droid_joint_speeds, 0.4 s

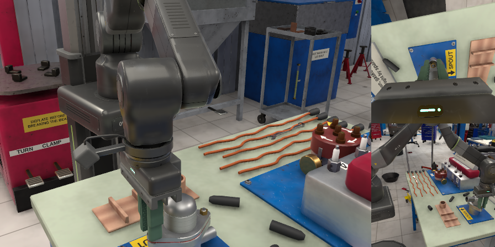R joints 23 60 61 0 59 78, 617 -305 90, 0 0 -100, -98 19 0, 17. Torso joints 502. Camera 1006 -579 465, -69 61 -39, 66 75 1

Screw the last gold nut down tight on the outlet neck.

[-0.01, 0.02, -0.05, 0.00, 0.03, -2.08, 0.84, 0.000]
